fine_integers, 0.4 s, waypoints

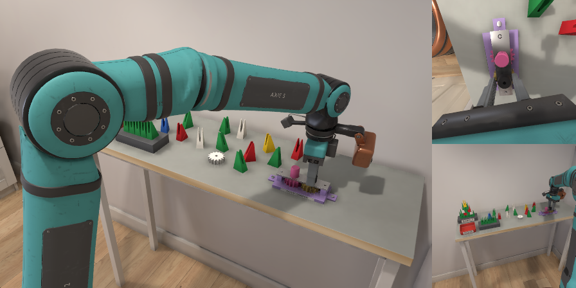R 731 -49 48, 0 0 -100, 89 46 0, 34. Camera 84 -456 587, 54 66 -52, 77 -63 -1
73150,-4950,4806,-16254,-26854,-23,3425

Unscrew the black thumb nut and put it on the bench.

73174,-4984,4803,-27248,-15666,3,3425
